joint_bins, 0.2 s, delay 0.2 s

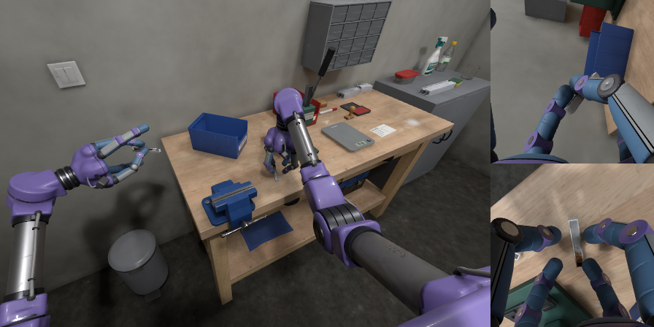R joints 45 10 70 71 -151 37, 699 -355 68, 1 1 -100, 93 37 2, 45, tips 0 -32 178, 32 0 179, 0 33 179, -32 0 179. L joints 25 13 90 -115 77 153, 726 113 241, 48 -88 -5, -74 -38 -55, 0, tips 0 9 179, 116 0 177, 0 -10 179, -116 0 177. Camera 100 -25 658, 72 -23 -65, -30 -95 0

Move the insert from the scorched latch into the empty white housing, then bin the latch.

124 133 139 130 132 174 58 128 128 128 128 128 128 128 128 128 128 128 128 128 128 128 128 128 128 0 128 128 128 128 128 128 128 128 128 128 128 128
